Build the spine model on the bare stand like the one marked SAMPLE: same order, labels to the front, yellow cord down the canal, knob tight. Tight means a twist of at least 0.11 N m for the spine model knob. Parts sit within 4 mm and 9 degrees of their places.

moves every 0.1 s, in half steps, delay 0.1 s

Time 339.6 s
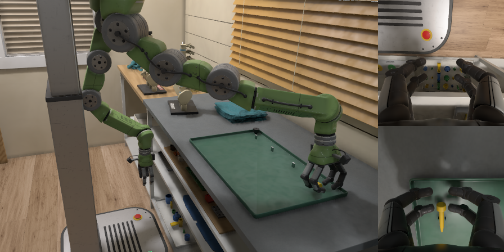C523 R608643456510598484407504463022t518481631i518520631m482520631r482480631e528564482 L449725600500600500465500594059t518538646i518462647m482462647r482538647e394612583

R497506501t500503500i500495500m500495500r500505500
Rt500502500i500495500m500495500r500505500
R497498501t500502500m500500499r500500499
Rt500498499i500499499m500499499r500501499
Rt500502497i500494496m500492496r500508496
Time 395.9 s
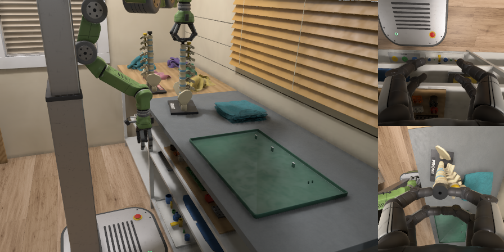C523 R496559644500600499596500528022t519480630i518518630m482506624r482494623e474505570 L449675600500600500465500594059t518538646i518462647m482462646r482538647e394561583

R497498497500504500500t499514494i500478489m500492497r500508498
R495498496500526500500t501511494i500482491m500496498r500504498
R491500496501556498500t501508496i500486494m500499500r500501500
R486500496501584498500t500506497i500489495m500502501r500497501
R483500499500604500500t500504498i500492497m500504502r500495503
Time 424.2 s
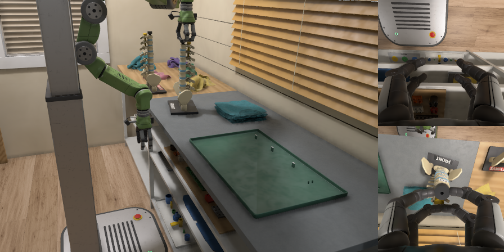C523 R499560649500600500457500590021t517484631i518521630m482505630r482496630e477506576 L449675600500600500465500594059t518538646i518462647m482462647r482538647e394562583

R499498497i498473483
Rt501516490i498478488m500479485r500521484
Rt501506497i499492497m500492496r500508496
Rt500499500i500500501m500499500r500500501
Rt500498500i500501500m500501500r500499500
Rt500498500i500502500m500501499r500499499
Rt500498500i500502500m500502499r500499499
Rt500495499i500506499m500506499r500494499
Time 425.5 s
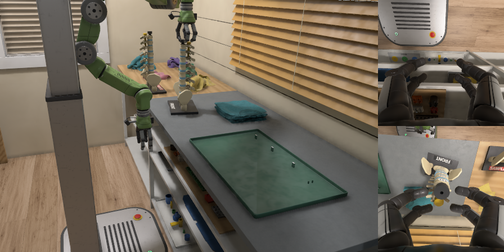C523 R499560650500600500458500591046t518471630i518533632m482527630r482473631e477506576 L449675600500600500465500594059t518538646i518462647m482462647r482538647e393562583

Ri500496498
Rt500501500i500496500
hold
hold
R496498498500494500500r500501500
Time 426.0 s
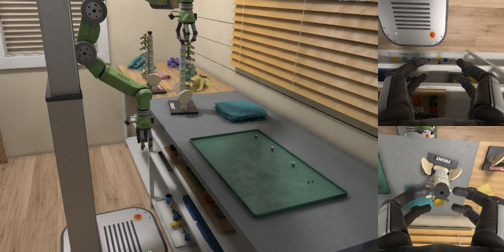C523 R499560650500600500458500591040t518472630i518528631m482528630r482472631e477506576 L449675600500600500465500594059t518538646i518462647m482462646r482538647e393562583

R496498498500486500500t500504499i500494498m500494498r500506498
R496498500500480500500t500502500i500498500m500498500r500502500
R496498500500476500500t500504499i500493498m500494498r500506498
R496496500500478500500t500499501i500501501m500501501r500498501
R498498499500484500500
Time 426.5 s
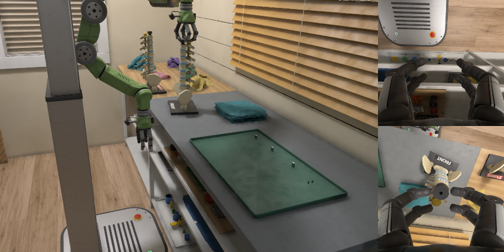C523 R498559651500600500442500581033t518475630i518524630m482524629r482476630e476504576 L449675600500600500465500594059t518538646i518462647m482462646r482538647e393562583

R498498499500490500500
hold
hold
Rt500504500i500497500m500498500r500503500
Rt500506500i500495500m500495500r500505500
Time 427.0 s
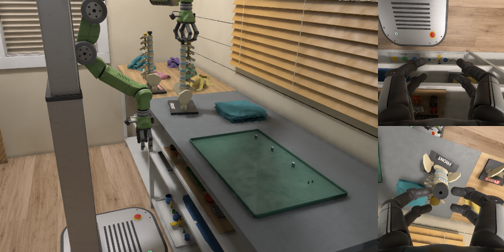C523 R498559651500600500439500579033t518476631i518524631m482525630r482475631e476503577 L449675600500600500465500594059t518538646i518462647m482462646r482538647e393562583

hold
Rt500503500i500495500m500495500r500505500
Rt500497500i500495500m500496500r500505500
Ri500499500m500496501r500505500
Ri500501499m500496500r500505500
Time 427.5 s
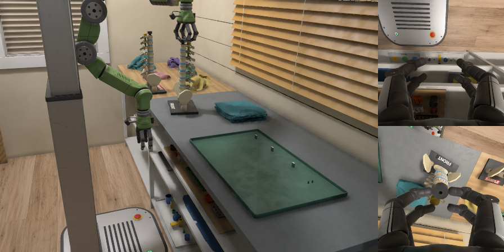C523 R498559651500600500439500579028t518476631i518520631m482518631r482483630e476503577 L449675600500600500465500594059t518538646i518462647m482462646r482538647e393562583

Ri500501499m500495500r500505500
Rm500495500r500505500
Rm500495500r500505500
R498498495m500495500r500505500
Rm500495500r500505500
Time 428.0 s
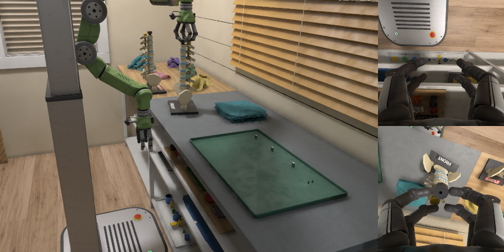C523 R498559651500600500439500579030t518476631i518521630m482511631r482490631e476503577 L449675600500600500465500594059t518538646i518462647m482462646r482538647e393562583

Rm500495500r500505500
Rm500495500r500505500
Rm500495500r500504500
Rt500512496i500489495m500490494r500510494
Rt500519491i500478488m500481485r500519485
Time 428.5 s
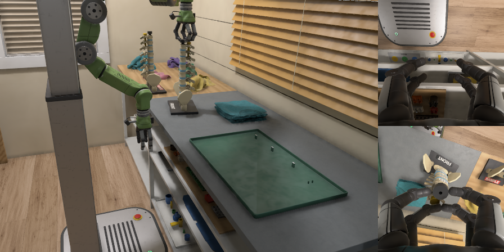C523 R498560651500600500439500579023t518480630i518519630m482506630r482494630e476503577 L449675600500600500465500594059t518538646i518462647m482462646r482538647e393562583

Rt500523488i500472482m500475477r500526477
Rt500519489m500475479
Rt500520489i500471482m500474479
Rm500475480r500525480
hold
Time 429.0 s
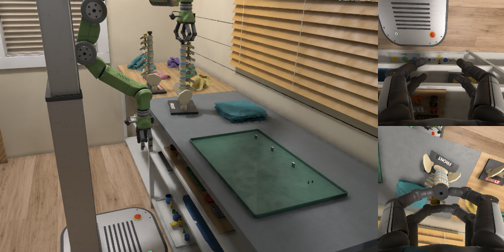C523 R498559651500600500440500580022t517482630i518519630m482505629r482495629e476504577 L449675600500600500465500594059t518538646i518462647m482462647r482538647e393562583

Rt501520488
hold
R499498497500502500500
R500500496500510500500
R500500496500518500500
R502500495500528500500
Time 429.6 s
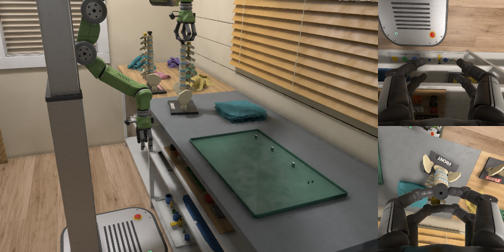C523 R498559650500600500445500583022t518482631i518519630m482505629r482495629e476504577 L449675600500600500465500594059t518538646i518462647m482462646r482538647e394562583

R503500493500534500500
R501500492501532498500
R501500494501526498500
hold
R500500496500506500500
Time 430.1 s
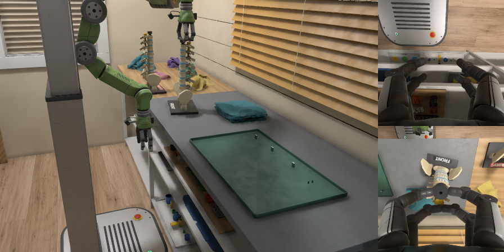C523 R499559650501600500465500594021t517482631i518519630m482505629r482495629e476506576 L449675600500600500465500594059t518538646i518462647m482462646r482538647e394562583

hold
hold
hold
R500500496502508501500
R500500496502514501500
R501500494500520500500
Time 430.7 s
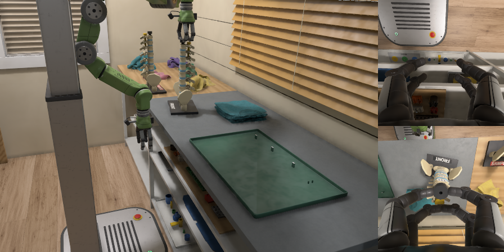C523 R499559649500600500468500595021t517482631i518519630m482505629r482495629e477506576 L449675600500600500465500594059t518538646i518462647m482462646r482538647e394562583

R499500493500524500500
R499500493500522500500
R499500493500518500500
hold
hold
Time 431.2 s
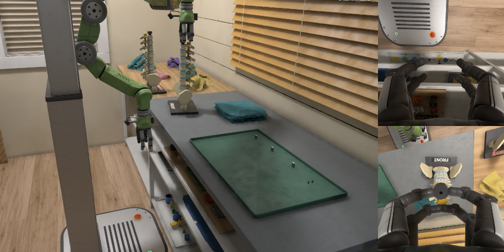C523 R499559649500600500484500599021t517482631i518519630m482505629r482495629e477507575 L449675600500600500465500594059t518538646i518462647m482462646r482538647e394562583

hold
Rt501519486i499471481
Ri499471481
Ri499471481
Ri499471481
Ri499471481
R499500497500502500500t500519487i499471481
R500500496500508500500i499471481
R498500495500514500500i499471481
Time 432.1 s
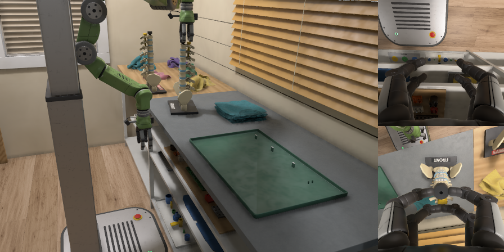C523 R499559649500600500486500599021t517482631i518519630m482505629r482495629e477507575 L449675600500600500465500594059t518538646i518462647m482462647r482538647e394562583

R501498494501520498500i499471481
R501498494501522498500i498472481
R499498493500520500500i498472481
R499498493500516500500i498472481
R498498495500512500500i498472481
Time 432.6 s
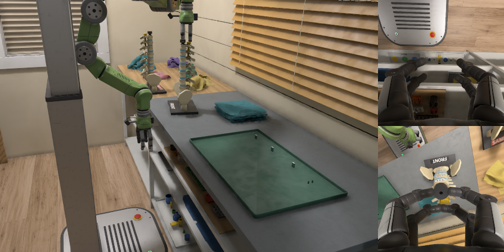C523 R499559648500600500502500600020t517483631i518519630m482505629r482495629e477509575 L449675600500600500465500594059t518538646i518462647m482462647r482538647e394562583

Ri498472481
Ri498472481
Ri498472481
Ri498472481
Ri498472481
Ri498472481
Ri498472481
Rt501516490i498478487m500480486r500520485
Rt501505497i499491497m500492496r500508496
Rt500499500i500500501m500500501r500500501
Rt500498500i500501500m500501500r500499500
R500500496t500498500i500502500m500501499r500499499
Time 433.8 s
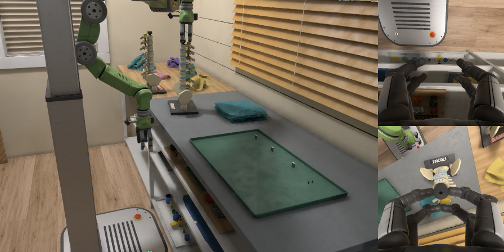C523 R499559648500600500505500600023t517481631i518520631m482507631r482494631e477509575 L449675600500600500465500594059t518538646i518462647m482462647r482538647e393562583

Rt500498500i500502500m500502499r500498499
Rt500495500i500505499m500506499r500494499
Rt501490500i500512499m500517500r500482500
Ri500511501m500519501r500481501
Rt501496499i500507500r500485501
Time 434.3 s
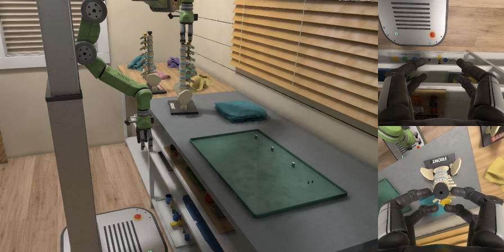C523 R499560648500600500505500600042t518472631i518529631m482520630r482480630e477509575 L449675600500600500465500594059t518538646i518462647m482462646r482538647e393562583

Rt501500499i500501500r500492500
Rt500501500i500497499
Rt500501500
Ri500497500
hold
hold
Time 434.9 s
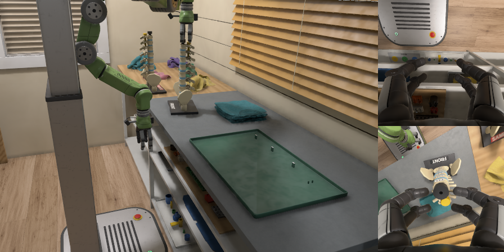C523 R499560648500600500505500600040t518472630i518528631m482527631r482472630e477509575 L449675600500600500465500594059t518538646i518462647m482462647r482538647e393562583

R497500497
R495502498
R495506498
R497506497
R498504495
R499502493
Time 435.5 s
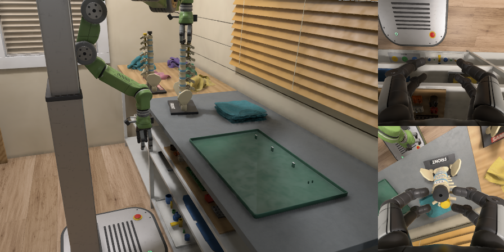C523 R498561648500600500505500600040t518472630i518528631m482527631r482472630e476510574 L449675600500600500465500594059t518538646i518462647m482462647r482538647e393562583

R497498492
R498498490
hold
hold
hold
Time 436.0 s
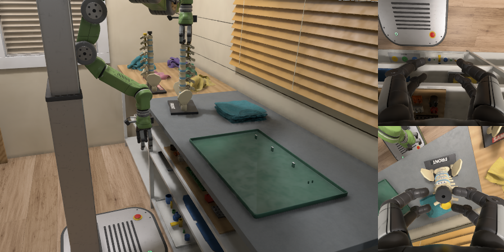C523 R498561647500600500505500600040t518472630i518528631m482528631r482472630e476512574 L449675600500600500465500594059t518538646i518462647m482462646r482538647e393562583

R499496497
R498492499
R500488500
R500486500
R499488497
